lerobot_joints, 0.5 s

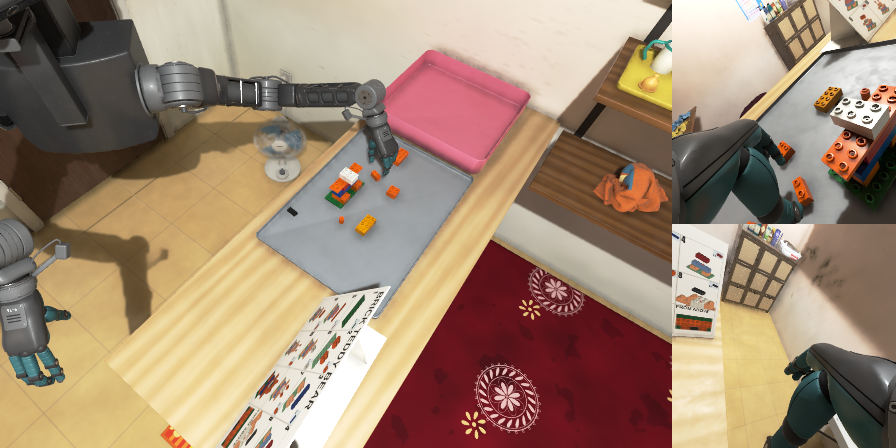R joints 96 15 -82 80 -119 84 -116, 636 10 1011, 0 0 -100, 100 0 0, 96, tips 15 -12 123, 21 106 124, 4 106 125, -13 107 122. L joints -42 38 81 93 71 -80 -30, 163 780 841, 0 0 -100, -93 -37 0, 33, tips 15 -13 124, 15 -80 125, 6 -43 74, -10 -40 66. Torso joints 229. Base. Camera 950 424 1781, -53 16 -83, 21 98 5
{"right_j1.pos": 96.2, "right_j2.pos": 15.5, "right_j3.pos": -82.3, "right_j4.pos": 79.8, "right_j5.pos": -119.0, "right_j6.pos": 83.8, "right_j7.pos": -116.1, "right_grip.pos": 100, "right_thumb_x.pos": 14.9, "right_thumb_y.pos": -12.0, "right_thumb_z.pos": 123.1, "right_index_x.pos": 21.1, "right_index_y.pos": 105.6, "right_index_z.pos": 124.2, "right_middle_x.pos": 3.9, "right_middle_y.pos": 106.3, "right_middle_z.pos": 125.3, "right_ring_x.pos": -12.5, "right_ring_y.pos": 106.7, "right_ring_z.pos": 121.6, "left_j1.pos": -42.3, "left_j2.pos": 37.9, "left_j3.pos": 81.1, "left_j4.pos": 92.7, "left_j5.pos": 71.4, "left_j6.pos": -79.8, "left_j7.pos": -30.0, "left_grip.pos": 35, "left_thumb_x.pos": 15.2, "left_thumb_y.pos": -13.4, "left_thumb_z.pos": 124.3, "left_index_x.pos": 15.0, "left_index_y.pos": -80.1, "left_index_z.pos": 125.4, "left_middle_x.pos": 5.8, "left_middle_y.pos": -43.4, "left_middle_z.pos": 74.0, "left_ring_x.pos": -10.0, "left_ring_y.pos": -40.1, "left_ring_z.pos": 66.3, "t1.pos": 228.9, "forward.pos": 0.0, "left.pos": 0.0, "turn_left.pos": 0.0}

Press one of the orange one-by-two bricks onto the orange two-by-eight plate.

{"right_j1.pos": 96.2, "right_j2.pos": 15.5, "right_j3.pos": -82.3, "right_j4.pos": 79.8, "right_j5.pos": -119.0, "right_j6.pos": 83.8, "right_j7.pos": -116.1, "right_grip.pos": 100, "right_thumb_x.pos": 14.9, "right_thumb_y.pos": -12.0, "right_thumb_z.pos": 123.1, "right_index_x.pos": 21.1, "right_index_y.pos": 105.6, "right_index_z.pos": 124.3, "right_middle_x.pos": 3.9, "right_middle_y.pos": 106.3, "right_middle_z.pos": 125.3, "right_ring_x.pos": -12.6, "right_ring_y.pos": 106.7, "right_ring_z.pos": 121.6, "left_j1.pos": -41.5, "left_j2.pos": 36.5, "left_j3.pos": 79.1, "left_j4.pos": 92.2, "left_j5.pos": 70.6, "left_j6.pos": -77.8, "left_j7.pos": -31.2, "left_grip.pos": 29, "left_thumb_x.pos": 15.2, "left_thumb_y.pos": -19.3, "left_thumb_z.pos": 124.3, "left_index_x.pos": 15.0, "left_index_y.pos": -74.2, "left_index_z.pos": 125.4, "left_middle_x.pos": 5.7, "left_middle_y.pos": -43.4, "left_middle_z.pos": 74.1, "left_ring_x.pos": -10.0, "left_ring_y.pos": -39.3, "left_ring_z.pos": 66.2, "t1.pos": 228.8, "forward.pos": 0.0, "left.pos": 0.0, "turn_left.pos": 0.0}
